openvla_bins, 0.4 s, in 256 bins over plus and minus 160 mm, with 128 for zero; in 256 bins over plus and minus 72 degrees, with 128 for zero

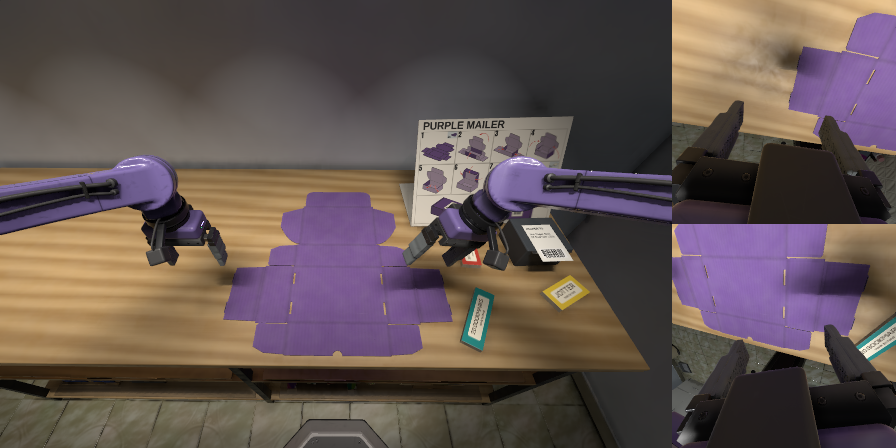R 190 67 576, -38 60 70, 91 9 41, 94. L -290 70 596, 0 65 76, 100 0 0, 94. Base. Head 0 50. Camera 665, 0 -64 -77

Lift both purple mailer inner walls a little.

183 131 136 126 155 123 255 128 128 128 128 128 128 255 128 128 128 128 128
